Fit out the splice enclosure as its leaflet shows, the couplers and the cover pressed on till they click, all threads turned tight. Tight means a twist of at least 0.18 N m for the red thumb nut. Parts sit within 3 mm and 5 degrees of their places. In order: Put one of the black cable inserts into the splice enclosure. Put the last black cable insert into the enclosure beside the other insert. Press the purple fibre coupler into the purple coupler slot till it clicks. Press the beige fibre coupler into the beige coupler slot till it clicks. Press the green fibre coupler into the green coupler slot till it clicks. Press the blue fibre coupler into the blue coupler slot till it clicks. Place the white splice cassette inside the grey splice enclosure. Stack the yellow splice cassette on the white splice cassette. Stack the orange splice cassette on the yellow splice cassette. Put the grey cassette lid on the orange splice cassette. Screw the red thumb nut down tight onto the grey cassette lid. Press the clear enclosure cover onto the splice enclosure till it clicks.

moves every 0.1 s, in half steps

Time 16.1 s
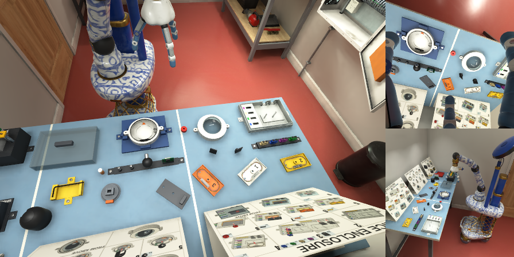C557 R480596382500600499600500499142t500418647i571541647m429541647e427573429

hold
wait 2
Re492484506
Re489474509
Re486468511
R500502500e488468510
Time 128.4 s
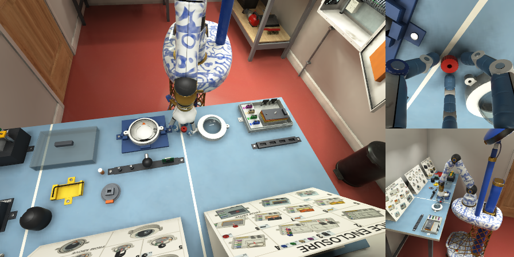C557 R501671355500600500597500526033t500476647i522512647m479512647e503535390

Rt500505500i496497500m505497500
Rt500505500i495498500m505497500
Rt500505500i495498500m505497500
Rt500505500i495498500m505497500
Rt500501499i499499499m502499499
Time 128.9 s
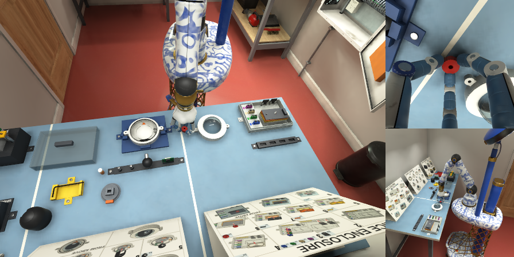C557 R501671355500600500597500526022t500482647i517510647m484509648e503535390

Rt500505497i493495496m508496496
Rt500510495i487492493m513492492
Rt500513494i483491491m517490490
R500496500m516491491
R500474500500492500500
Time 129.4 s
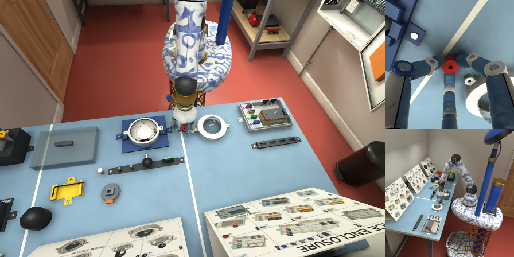C557 R501670355500600500596500526019t500483646i516510646m485508646e503535390

R507446502500482500500
R528416505500466500500
R552404509500450500500
R584420514500438500500
R609448519502434499500
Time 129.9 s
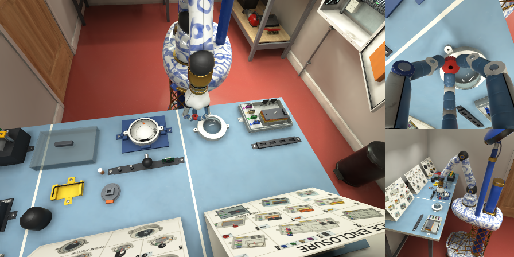C557 R514651357500600499579501562019t500483646i516510646m485508646e506525407

R624476522502430499500
R631492524502428499500
R631500524502428499500
R631500524502426499500
R630500525500426497500e543514483
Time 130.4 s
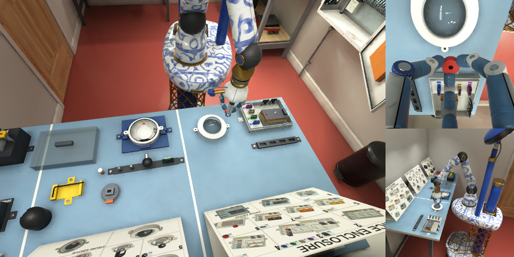C557 R548649363499600500524500597019t500483646i516510646m485508646e515525407

R630500525500426497500
R631500524500428497500
R631500524500430497500i484490491m516493491
R631500524500434497500
R628502524499438498500
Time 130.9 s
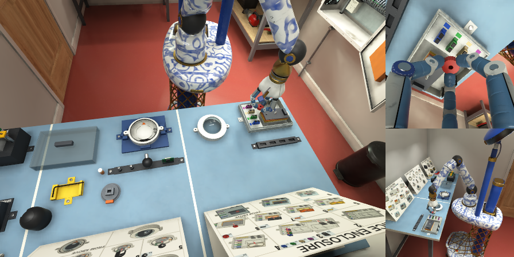C557 R582649370499600500462500593019t500483646i517509646m486508646e528532400

R622512521499444498500
R610524520500452497500
R574538514500472497500
R536546506
R508532501499498498500
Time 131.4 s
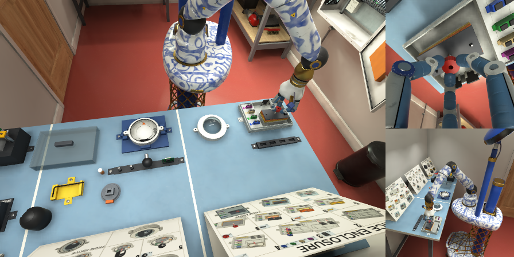C557 R602657373499600500438500578019t500483646i517509646m486509646e542543393

R500512500
hold
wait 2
R500500500
R501500502
R500502503
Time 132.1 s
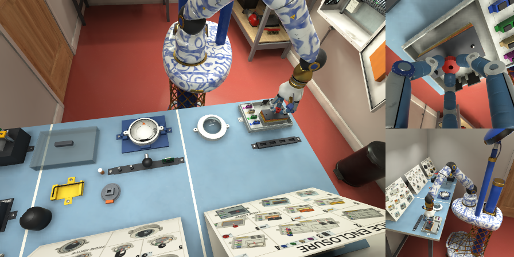C557 R602658373500600500437500578019t500483646i517509646m486509646e543543393

R500506503
R500510500
R500512500
R500512500e508504501
R500512500e507504502
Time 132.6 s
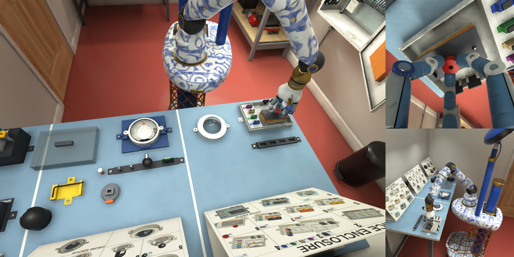C557 R602660374500600500437500578019t500483646i517509646m486509646e544544392

R500510500e506504501
R500510500
R500508500
R500500500
hold
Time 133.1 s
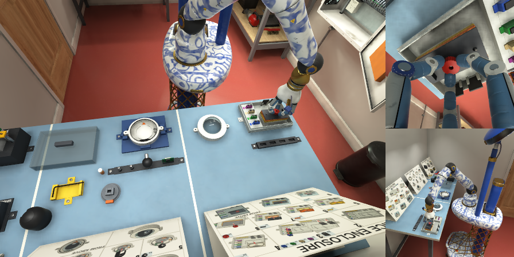C557 R603661374500600500437500578019t500483646i517509646m486509646e545545393

hold
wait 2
Ri483492491m515492492
R500500500500506500500
R500502500500544500500t500510495i484492492m514492493
R500504500500590500500
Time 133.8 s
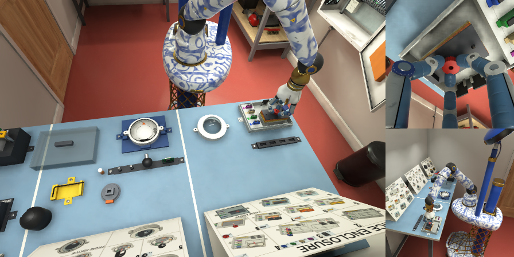C557 R603661374500600500455500589019t500483646i517509646m486509646e545545393

R500504500500616500500t500510496i485493492m513493493
R500504500500622500500
R500504500501622502500m513493494
R501504502501622502500i485493493
R501504502500622500500e527496535
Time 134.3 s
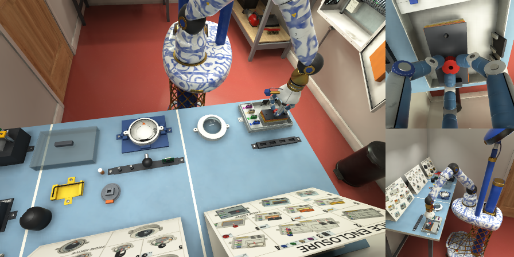C557 R602661374500600500557500582019t500483646i517509646m486509646e550543400

R501504502500622500500
R501504502500622500500
R501504502501622502500
R501504502501624502500
R503504500500622503500
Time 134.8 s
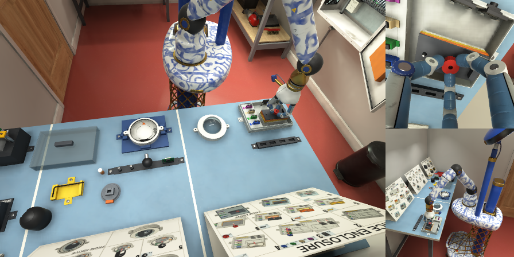C557 R602661374500600500600500498019t500482646i517509646m486508646e555542409

R503504500498622501500
R503504500498622501500e528506537
R503504500500622500500i485495493m512494494
R504504499500622500500
R503504497500624500500
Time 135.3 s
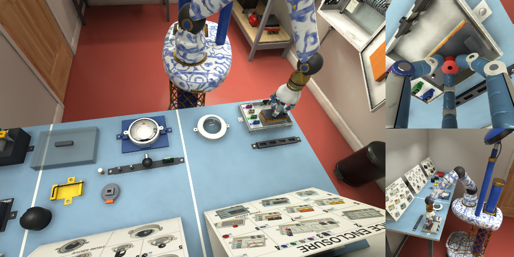C557 R602661374500600501534501406019t500482646i516509646m485508646e561543417

R503504497498622501500
R503504497498622501500
R502506499498622501500e528516537
R500504497498622501500i488494494m514495493
R500504497498622501500
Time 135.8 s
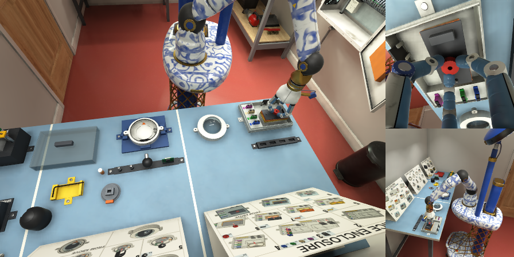C557 R602661374499600501433500426019t500482646i515509646m484508646e567546425

R500506497498622501500
R500506497498622501500
R500504497498622501500e527524535
R499504496498622501500t500508496i490495495m511495495
R499504498498622501500t500503499i496498499m504498499
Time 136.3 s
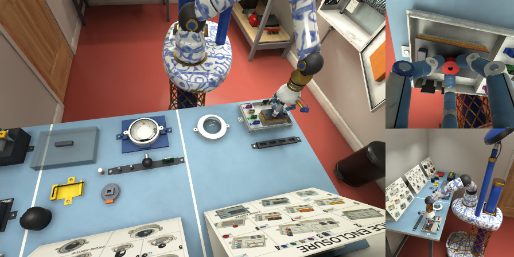C557 R603661374500600500403500526020t500483646i516509646m484509646e573551434

R499504498498618501500t500499500i501500500m500499500
R499506498500578500500t500498500i501500500m499500500
R499504498500532500500t500498500i501501500m499500500
Rt500497500i501502500m498500499
R500500500t500494500i504503500m496502499
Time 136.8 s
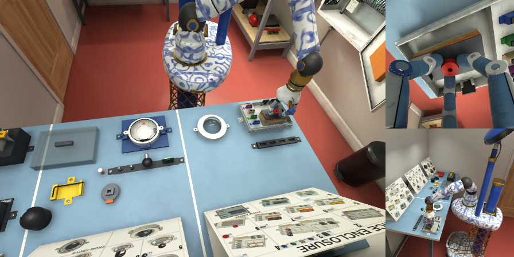C557 R602662374500600500425500566026t500479646i518510646m481511646e576555437

R500500500500500500500m495502499
R500500500m496502500
hold
R500496500500484500500i501501501m500500501
R501492502500464500500t500499500
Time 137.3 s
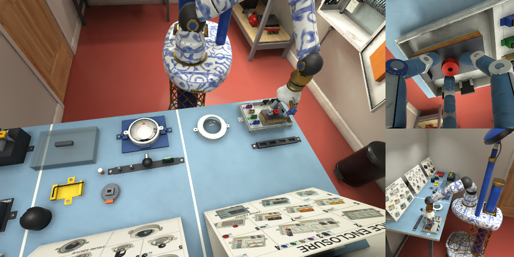C557 R603661374500600500420500560035t500475646i522513647m477513647e576554437

R500490500500430500500e488484492
R500492500500400500500e483478483
R500496500502382499500e478476474
R500498500502376499500
R500498500502376499500
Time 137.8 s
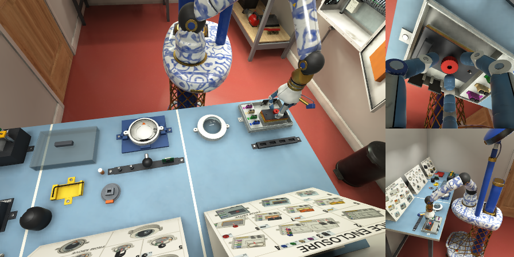C557 R603660374500600500405500469035t500474646i522513647m478512647e571549431

R500498500500378497500
R500500500500376497500
R498500501500376500500
R500498500500378500500
R500498500502378499500e480490473
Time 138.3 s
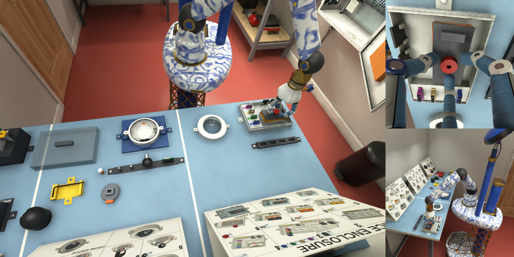C557 R603660374500600500486500401035t500474646i522513647m478512647e565544423

R500498500502378499500
R498500501500378500500
R500500500500376500500
R500500500502378499500
R500500500502376499500
